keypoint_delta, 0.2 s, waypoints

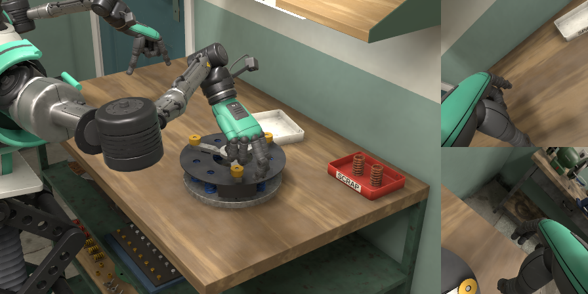R 49 654 1106, -2 100 -1, 63 1 -77, 70, tips 15 4 124, 24 90 125, 6 89 125, -10 40 65, -22 39 57. L -194 650 1624, 1 100 0, -83 0 -55, 72, tips 16 13 123, 15 -106 124, 6 -43 74, -10 -40 66, -22 -39 59. Base. Camera 796, 0 48 87, 100 0 0

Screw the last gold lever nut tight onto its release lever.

R511502459476499472521500527t500500500i500500500m500500500r500500500l500500500 L500500501504500502496500497t500500500i500500500m500500500r500500499l500500499 B500500500
